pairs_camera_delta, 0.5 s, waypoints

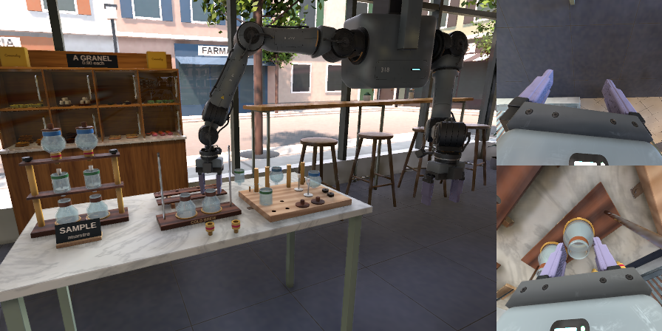R -140 91 1096, 2 97 25, 100 0 -8, 52. L 608 106 921, 2 97 25, 98 -7 20, 94. Base. Camera 1181, -2 -97 -25

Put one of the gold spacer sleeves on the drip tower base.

R: position x=+21 y=-66 z=-65 rotation rx=+5.6 ry=+3.3 rz=+0.4 grip=-16 | L: position x=-1 y=+0 z=+0 | base forward=+0 left=+0 turn_left=+0.0
